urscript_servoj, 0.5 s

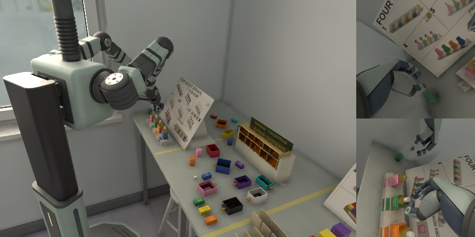R joints 113 -5 36 98 29 20 -5, 522 6 105, 0 0 -100, 97 26 0, 11, tips 14 23 90, 14 57 91, 5 36 62, -8 34 55. L joints 111 0 -2 71 -20 -6 -22, 646 138 124, -1 0 -100, -86 50 0, 22, tips 12 -22 105, 20 -57 106, 5 -57 105, -8 -33 56. Torso joints 817. Base. Camera -420 -781 708, 74 50 -46, 57 -82 2
servoj([1.9737, -0.0844, 0.6327, 1.7046, 0.5110, 0.3563, -0.0957]) # right
rq_move(219) # right
set_thumb([0.014, 0.023, 0.090]) # right
set_index([0.014, 0.057, 0.091]) # right
set_middle([0.005, 0.036, 0.062]) # right
set_ring([-0.008, 0.034, 0.055]) # right
servoj([1.9347, -0.0057, -0.0412, 1.2366, -0.3516, -0.1100, -0.3763]) # left
rq_move(185) # left
set_thumb([0.012, -0.022, 0.105]) # left
set_index([0.020, -0.057, 0.106]) # left
set_middle([0.005, -0.057, 0.105]) # left
set_ring([-0.008, -0.033, 0.056]) # left
set_torso([0.817])
set_base([0.000, 0.000, 0.0000])

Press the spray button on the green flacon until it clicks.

servoj([1.9666, -0.0858, 0.6293, 1.7018, 0.5079, 0.3609, -0.0973]) # right
rq_move(249) # right
set_thumb([0.014, 0.027, 0.090]) # right
set_index([0.016, 0.048, 0.092]) # right
set_ring([-0.008, 0.035, 0.055]) # right
set_middle([0.005, -0.057, 0.106]) # left
set_ring([-0.008, -0.033, 0.055]) # left
